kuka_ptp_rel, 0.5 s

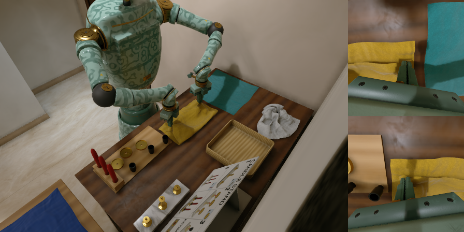R joints 85 29 -107 101 98 -83 86, 436 -112 48, -1 1 -100, -25 97 1, 1. L joints 79 33 -98 102 97 -90 80, 442 133 49, 0 1 -100, 32 95 1, 2. Torso joints 313. Base. Camera 980 -650 897, -48 50 -72, 74 67 -2

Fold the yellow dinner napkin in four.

R: PTP_REL {A1 -3.33, A2 0.69, A3 -2.06, A4 3.55, A5 -6.27, A6 1.99, A7 4.80}
R: GRIP(3.4)
L: PTP_REL {A1 -3.67, A2 0.76, A3 -1.92, A4 3.43, A5 -5.93, A6 2.03, A7 2.65}
L: GRIP(1.1)
